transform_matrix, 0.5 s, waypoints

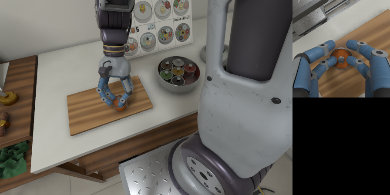R 586 160 80, -38 22 -90, 50 86 0, 20, tips 18 -18 146, 18 17 145, -18 18 146, -18 -17 145. Camera 303 163 472, 53 -21 -82, -37 -93 0
matrix: -0.776 0.504 -0.379 0.586 0.454 0.864 0.218 0.160 0.437 -0.003 -0.899 0.080; gripper: 0.020; thumb: 0.018 -0.018 0.146; index: 0.018 0.017 0.145; middle: -0.018 0.018 0.146; ring: -0.018 -0.017 0.145

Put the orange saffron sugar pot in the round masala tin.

matrix: -0.776 0.504 -0.378 0.586 0.455 0.864 0.218 0.159 0.437 -0.003 -0.900 0.075; gripper: 0.023; thumb: 0.018 -0.020 0.147; index: 0.018 0.020 0.146; middle: -0.018 0.012 0.144; ring: -0.018 -0.011 0.144
